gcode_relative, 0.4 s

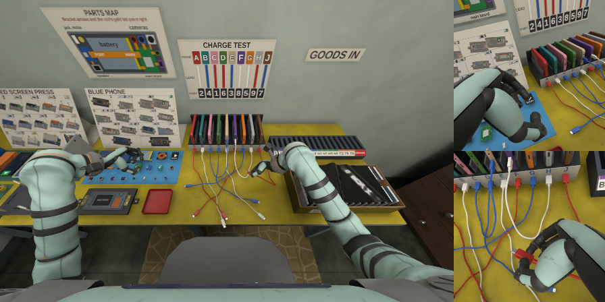R 389 -92 917, -29 76 -58, 73 -21 -65, 3, tips 16 27 90, 15 48 91, 6 37 53. L 377 285 1012, 3 -57 -82, -100 -4 0, 14, tips 14 -21 91, 14 -58 91, 6 -37 62. Base. Head 0 49. Camera 98 0 1442, 62 0 -79, 0 -100 0

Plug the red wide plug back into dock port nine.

T1 G91 G1 X32.1 Y-7.0 Z-2.6 A4.2 B7.7 C-13.3 S0.0
T1 M100 (thumb) 0.2 2.8 -1.6
T1 M100 (index) 1.0 -2.6 -1.6
T2 G91 G1 X0.0 Y0.0 Z0.0 A0.0 B0.0 C0.0 S14.6
